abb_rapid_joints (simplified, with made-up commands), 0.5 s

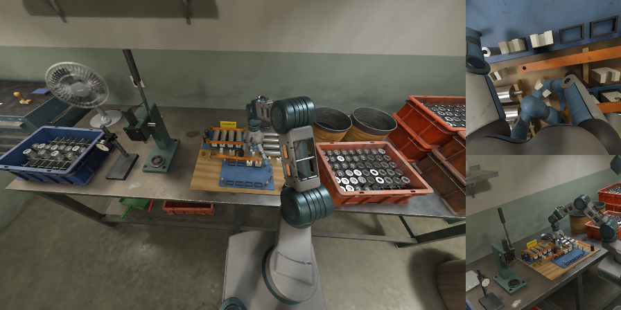R joints 12 -33 38 90 2 57 -15, 613 104 866, -7 -5 -100, 83 55 -9, 84, tips 0 -126 136, 14 0 157, 0 -24 99, -14 0 157. Torso joints 576. Base. Head 4 50. Camera 16 169 1543, 64 5 -77, 8 -100 0
MoveAbsJ [12.1,-32.5,37.6,90.2,1.9,57.1,-14.7], v10, fine, tool0;
g_MoveTo 83.6;
Set_thumb [0.0,-126.2,135.6];
Set_index [13.5,0.0,156.9];
Set_middle [0.0,-23.6,98.5];
Set_ring [-14.2,0.0,156.9];
Set_torso [576.2];
Set_base [0.0,0.0,0.0];
Set_head [4.5,50.4];

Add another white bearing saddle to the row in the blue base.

MoveAbsJ [15.0,-38.9,31.2,90.9,2.4,62.1,-20.6], v100, fine, tool0;
g_MoveTo 83.5;
Set_thumb [0.0,-126.5,135.2];
Set_index [-0.6,0.0,148.8];
Set_middle [0.0,-23.5,99.2];
Set_ring [-0.1,0.0,149.7];
Set_torso [577.1];
